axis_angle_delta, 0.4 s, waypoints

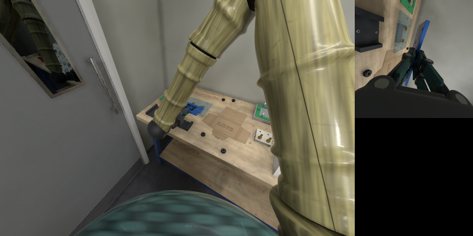R 642 -17 163, 83 -49 -26, 22 -13 97, 7. Base. Camera 132 3 597, 72 3 -70, 4 -100 0

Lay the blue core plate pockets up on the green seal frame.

position: 8.6 -11.6 -2.8; rotation: 0.16 -0.60 0.78 0.7; gripper: 0.0
base: 0.0 0.0 0.0
